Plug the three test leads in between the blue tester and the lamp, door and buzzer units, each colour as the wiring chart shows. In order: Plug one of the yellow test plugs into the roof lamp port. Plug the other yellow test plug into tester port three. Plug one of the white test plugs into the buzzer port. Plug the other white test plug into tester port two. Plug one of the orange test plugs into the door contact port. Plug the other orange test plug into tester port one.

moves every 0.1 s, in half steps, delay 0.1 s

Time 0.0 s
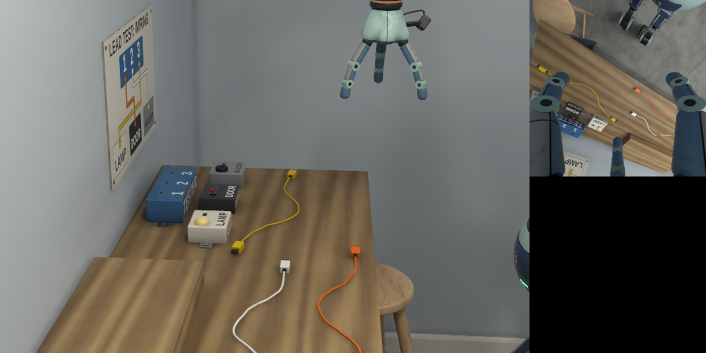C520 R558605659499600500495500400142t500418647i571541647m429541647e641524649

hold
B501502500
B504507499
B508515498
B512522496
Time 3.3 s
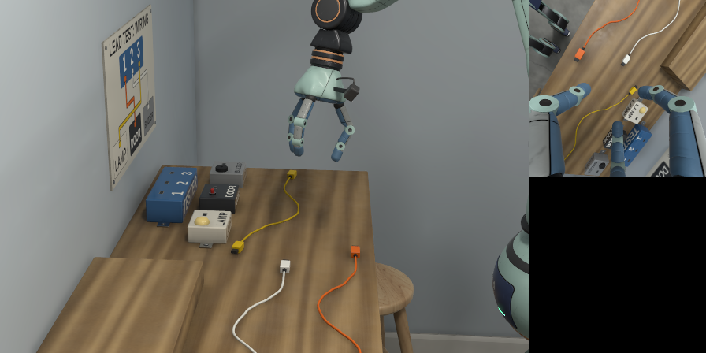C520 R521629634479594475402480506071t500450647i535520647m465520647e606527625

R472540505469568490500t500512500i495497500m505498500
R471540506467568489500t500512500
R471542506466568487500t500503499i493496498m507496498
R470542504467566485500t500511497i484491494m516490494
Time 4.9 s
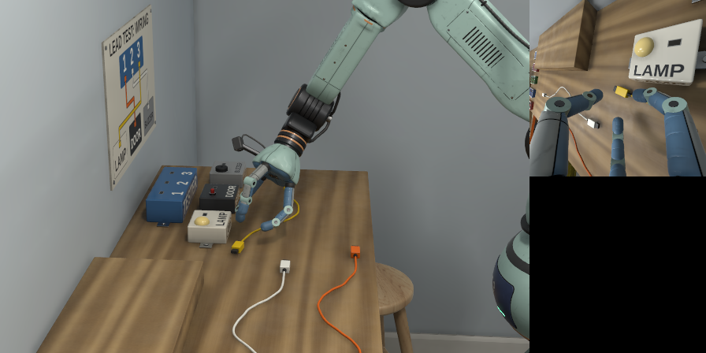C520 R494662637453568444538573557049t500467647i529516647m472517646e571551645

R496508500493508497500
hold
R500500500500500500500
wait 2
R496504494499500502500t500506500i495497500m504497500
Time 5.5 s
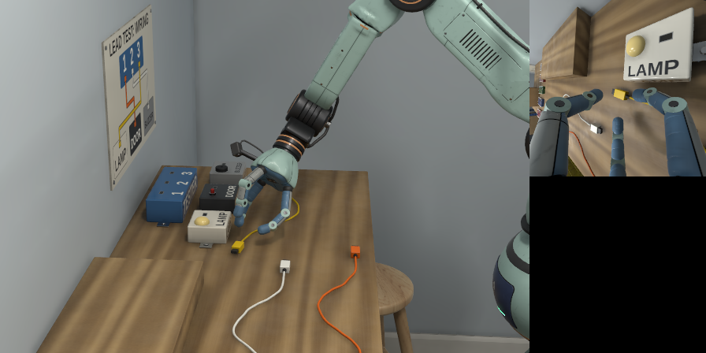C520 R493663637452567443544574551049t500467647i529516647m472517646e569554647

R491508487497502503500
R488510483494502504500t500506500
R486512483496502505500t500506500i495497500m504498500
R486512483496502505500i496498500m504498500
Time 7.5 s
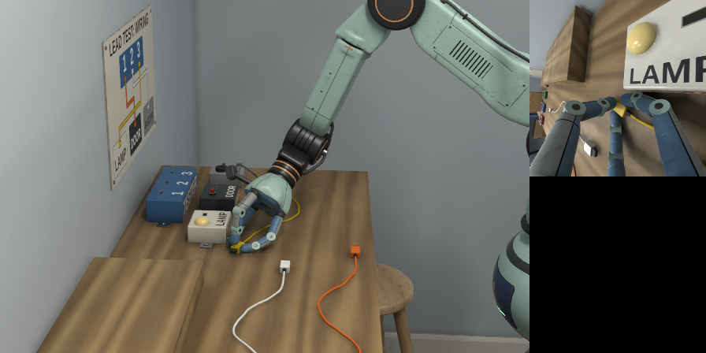C520 R489672630447560440540580545012t500490644i514505645m484505646e562562647

hold
R500500500
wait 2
R504484500502500501500
R507464499505496503500
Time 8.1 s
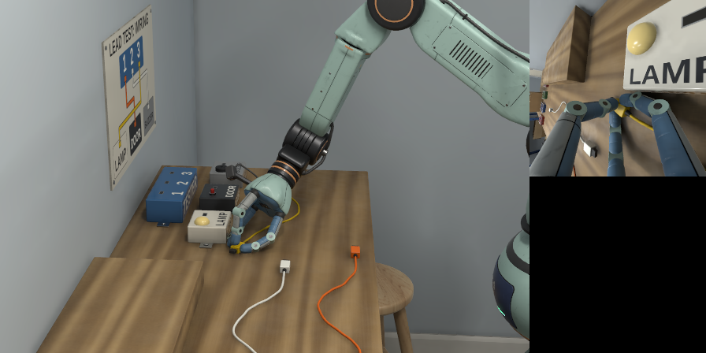C520 R488672630447560441540580545010t500492643i513504645m484505646e562562647

R511442501512492508500t500500499
R511430505520486514500t500499500i488497494
R502448510532478521500
R493472515543472526500
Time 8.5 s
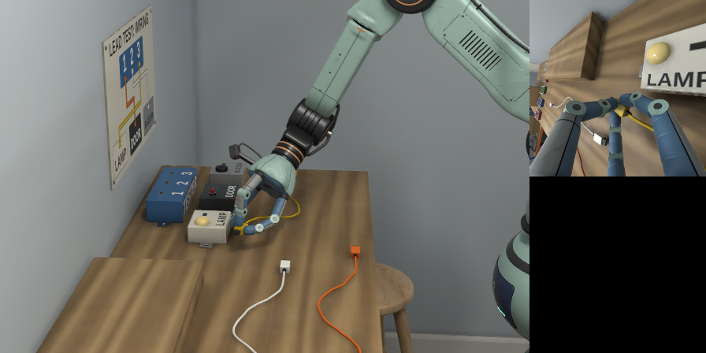C520 R491659631446563444529576557010t500491642i513504645m484504645e570551643

R485484517547468526500t500501500i489498495m513499495
R485488519547466526500
R485490519547464526500
R485492519548464524500m513499494
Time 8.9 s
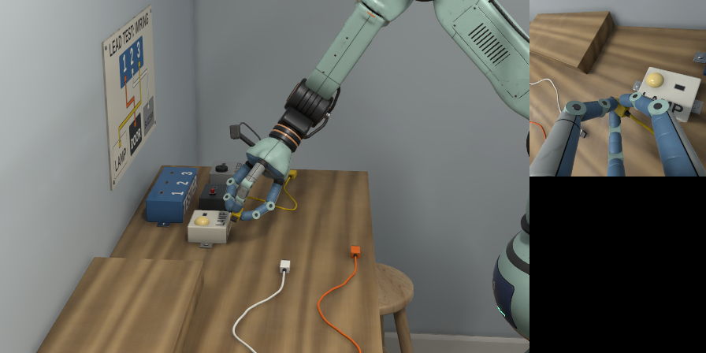C520 R488656635445570454498554584010t500492643i513504645m484504646e573547640

R485492519549464523500
R485490519548464520500
R485490517549464518500
R487490518549462518500
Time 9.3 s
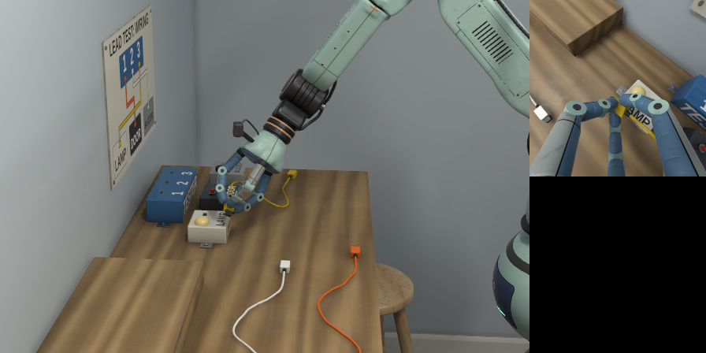C520 R485655639444574464470523593009t500492643i513504645m484504645e574546639

R487490518548462515500
R485490519549462514500
R485490519550460512500
R485492517548460511500
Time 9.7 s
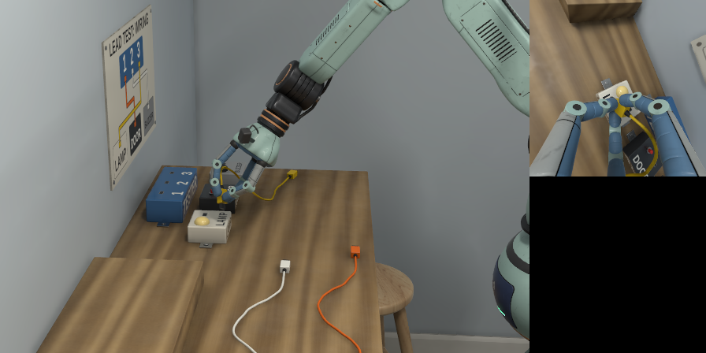C520 R481652645443579478441479578009t500492643i513504645m484504645e576544636

R485492517549460509500
R485490519549460507500
R485492519548460506500m514500494
R485496517545462503500
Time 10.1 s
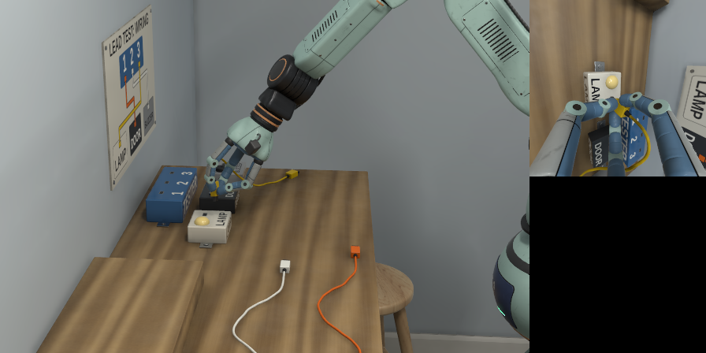C520 R478651648443581488426454549009t500492643i513504645m484504645e576544635

R485516513535470501500
R487534509526478501500
R490538507514490502500i489497495
R493530501
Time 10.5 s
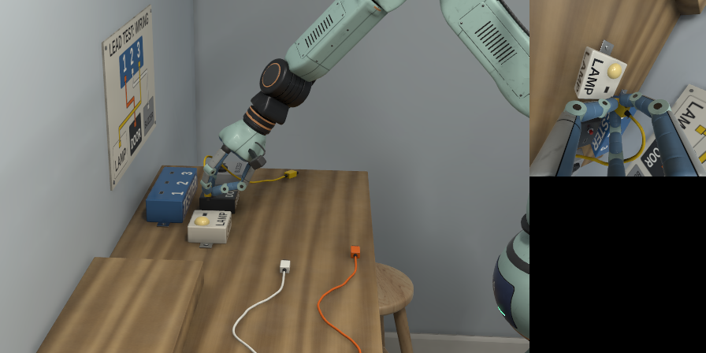C520 R475654652443582497419444515009t500492643i513504645m484504645e573546634

R498516499500500500500
R500506500
hold
hold
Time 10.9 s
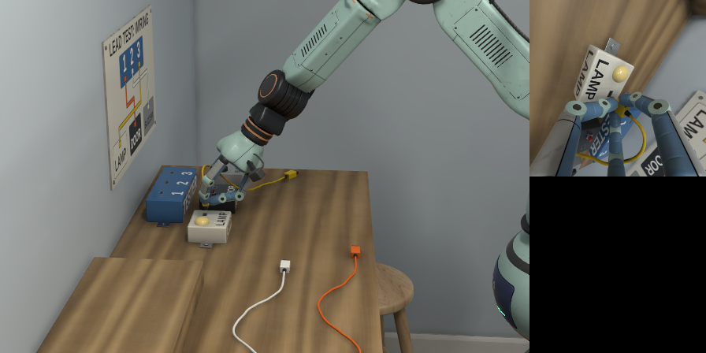C520 R474658652442582498419443513009t500492643i513504645m484504645e570548635

Ri489498495
hold
R500502500497500501500
R500504500492500503500
R500504500489500504500
R499502502489500504500
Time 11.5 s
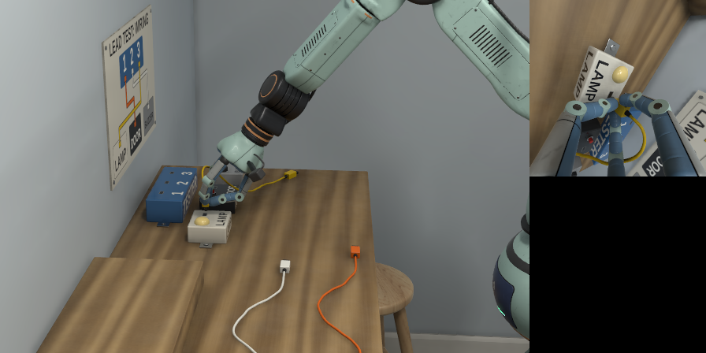C520 R474659652441581495420443516009t500492643i513504645m484505645e570549636

R499502502489500504500
R500502500489500504500
R500504500489500504500
R500504500491502505500
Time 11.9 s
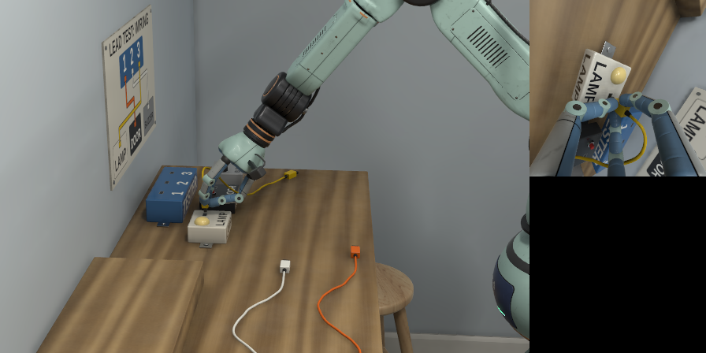C520 R474659652439579490421442520009t500492643i513504645m484505645e570550637

R500506500494500504500
R500508500t500499500
R500508500
R500508500
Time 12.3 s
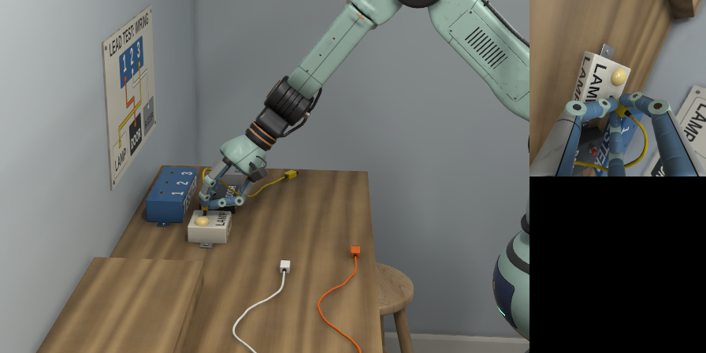C520 R474660652437577486423441522010t500492643i513504645m484505645e569551639

R500508500t500501500m512498495
R500508500
Ri489498495
hold
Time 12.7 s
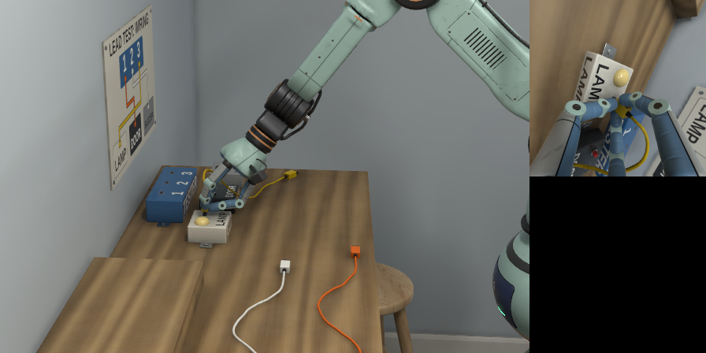C520 R474662652437577486423441522009t500491643i513503645m485505645e568552639

hold
hold
hold
R500506500t500502499i487497494m513496494
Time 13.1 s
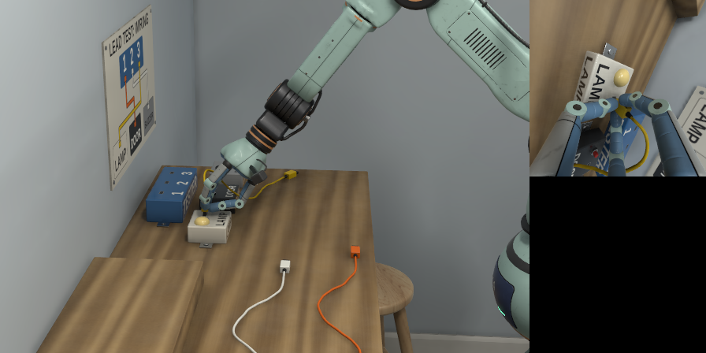C520 R474662652437577486423441523009t500492643i513503645m485505645e568552639

Rt500505498i484495492m516494492
R499508497t500505497m517494491
R498510495i483495491
R500514496t500503498
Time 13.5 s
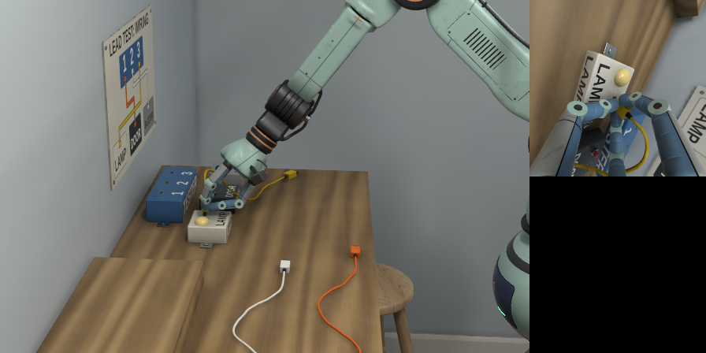C520 R474662652437576486423441523008t500493642i513503644m485505645e568552639

R499514497
Rt500502499
R497512497499500497500
hold
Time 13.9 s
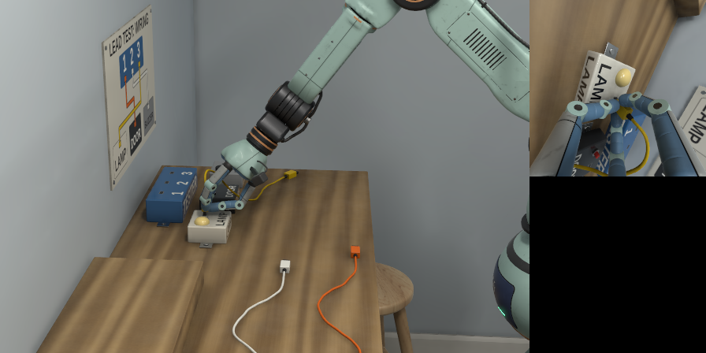C520 R474662652437576486423440523007t500494641i513503644m485506645e568552640

hold
hold
Ri482495490m518492490
R499514497t500503498i481494489m519491489
R498516495
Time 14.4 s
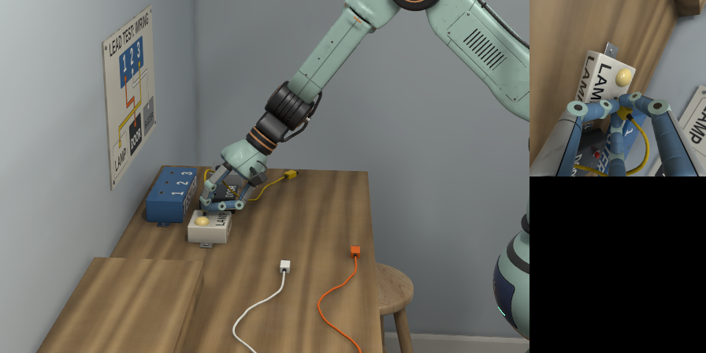C520 R474662653437577486423441523007t500494641i512503644m485506645e568552640

R497516492t500503499m519492490
R497516492t500502499
R498516495
Rt500504498i483494491
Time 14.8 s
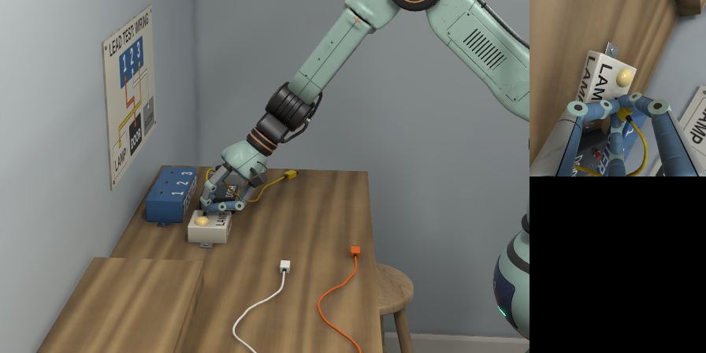C520 R474663653437576487423441523006t500495641i512503643m485506644e568552640

R496516494
Rm519492490
Rt500503498i482494490
R498502499500500500500
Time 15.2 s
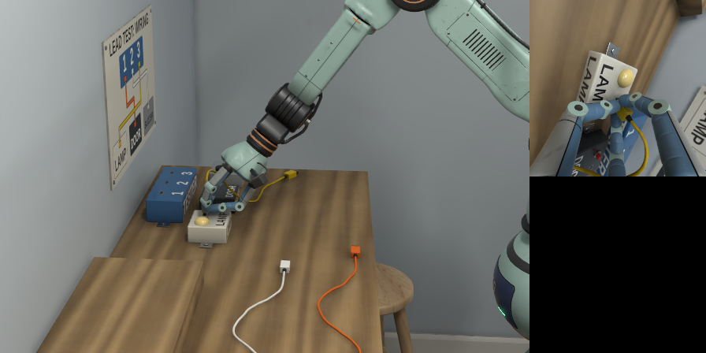C520 R474663653437576487423441523006t500495641i512503644m485506644e568553640

hold
hold
Rt500504498m519493490
R500500500500500500500
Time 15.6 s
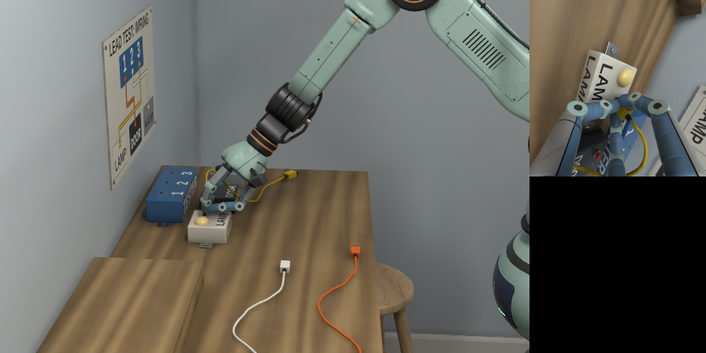C520 R474663653437576487423440523006t500495641i512503644m485505644e568552640

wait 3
Ri483494490m518493491
Rt500502499i491497496m509497496
Rt500499500i500501500m499500500
Rt500498500i502501500m498501500
Rt500496500i503502500m497502500
Rt500495501i503502500m497502500
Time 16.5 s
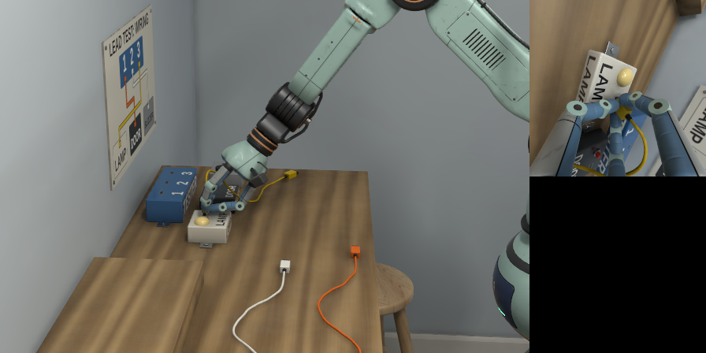C520 R474663653437576487423440523010t500493641i514503645m483506645e568552640

Rt500496500
Rt500494502i503503501
Rt500492503i503505501m500502501
R499498497505498494500t500491504i503505502m500503502
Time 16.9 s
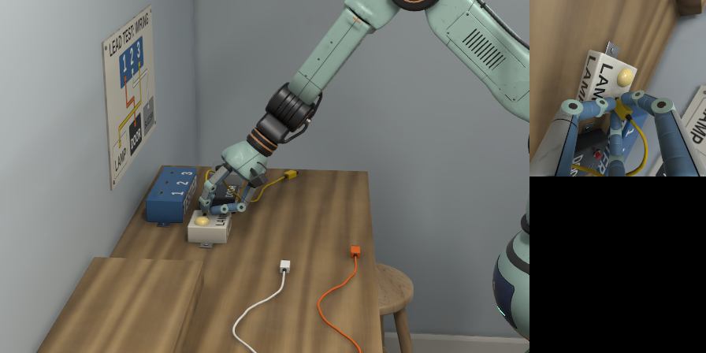C520 R474663653437576487423440523017t500488642i517505645m481507645e568552640

R497494492513496486500t500491504m500503501
R495486491519496482500t500491504i501502501
R496478494519496482500t500491503
R497472497520496485500t500495502
